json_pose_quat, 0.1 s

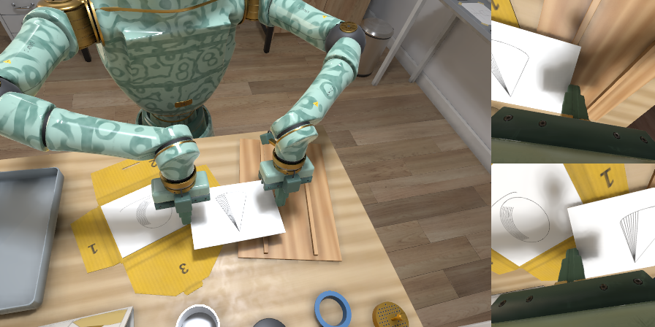R 582 -135 839, 20 -2 -98, 20 98 2, 0. L 629 86 845, 20 -3 -98, 18 98 0, 0. Base. Camera 876 -203 1479, -48 33 -81, 43 90 11
{"right": {"position": [0.582, -0.135, 0.839], "rotation": [0.103, 0.101, 0.990, 0.000], "gripper": 0.000}, "left": {"position": [0.629, 0.086, 0.845], "rotation": [0.102, 0.092, 0.991, -0.007], "gripper": 0.000}, "base": [0.000, 0.000, 0.000]}

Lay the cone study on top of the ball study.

{"right": {"position": [0.561, -0.178, 0.840], "rotation": [0.100, 0.069, 0.993, 0.011]}, "left": {"position": [0.594, 0.033, 0.847], "rotation": [0.097, 0.065, 0.993, -0.019]}}
